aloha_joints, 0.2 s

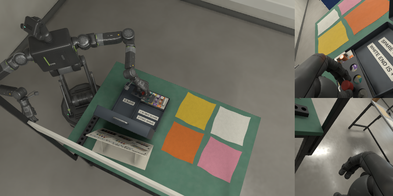R joints 33 71 -40 138 42 -77 60, 371 -268 933, 0 0 -100, 100 0 0, 36, tips 15 21 124, 23 72 126, 6 73 126, -10 40 66, -22 39 59. L joints 68 86 -74 104 50 -72 78, 425 546 945, 0 0 -100, -63 -78 0, 13, tips 15 -31 124, 24 -59 126, 7 -60 125, -10 -43 56, -22 -42 51. Torso joints 311. Base. Camera 1252 339 2564, -43 12 -90, 30 95 -1
[1.179, 1.503, -1.286, 1.822, 0.878, -1.262, 1.353, 0.14, 0.015, -0.031, 0.124, 0.024, -0.059, 0.126, 0.007, -0.060, 0.125, -0.010, -0.043, 0.056, -0.022, -0.042, 0.051, 0.568, 1.248, -0.701, 2.412, 0.733, -1.345, 1.049, 0.38, 0.015, 0.021, 0.124, 0.023, 0.072, 0.126, 0.006, 0.073, 0.126, -0.010, 0.040, 0.066, -0.022, 0.039, 0.059, 0.311, 0.000, 0.000, 0.000]

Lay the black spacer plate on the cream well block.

[1.174, 1.488, -1.271, 1.679, 0.905, -1.190, 1.252, 0.00, 0.019, -0.048, 0.118, 0.022, -0.049, 0.123, 0.006, -0.054, 0.122, -0.010, -0.042, 0.056, -0.021, -0.041, 0.051, 0.568, 1.247, -0.702, 2.412, 0.733, -1.345, 1.049, 0.38, 0.015, 0.021, 0.124, 0.023, 0.073, 0.126, 0.006, 0.073, 0.126, -0.010, 0.040, 0.066, -0.021, 0.039, 0.059, 0.311, 0.000, 0.000, 0.000]
